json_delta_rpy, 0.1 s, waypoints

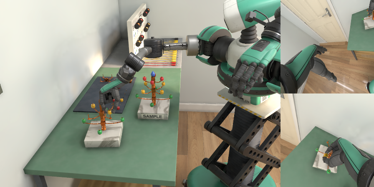R 674 -147 990, 17 20 -97, 77 -63 0, 5, tips 16 33 124, 16 60 125, 7 45 63, -10 43 56, -22 42 51. L 400 268 1187, 0 0 -100, -100 0 0, 96, tips 15 12 123, 21 -106 124, 4 -106 125, -13 -107 122, -28 -104 102. Base. Camera 995 698 1537, -43 -77 -47, -86 51 -6

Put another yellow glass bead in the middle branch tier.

{"right": {"position": {"x": 0.8, "y": 0.6, "z": -6.9}, "rotation": {"roll": -0.7, "pitch": -0.4, "yaw": 0.0}, "grip": 0.00, "thumb": {"thumb_x": 0.8, "thumb_y": 9.8, "thumb_z": -2.9}, "index": {"index_x": 1.3, "index_y": -9.4, "index_z": -2.9}, "middle": {"middle_x": 0.0, "middle_y": 0.0, "middle_z": -0.1}, "ring": {"ring_x": -0.3, "ring_y": -0.6, "ring_z": 0.2}, "little": {"little_x": 0.4, "little_y": 0.0, "little_z": -0.1}}, "left": {"position": {"x": 0.5, "y": 0.2, "z": -0.2}}, "base": {"forward": -0.1, "left": 0.7, "turn_left": 0.1}}
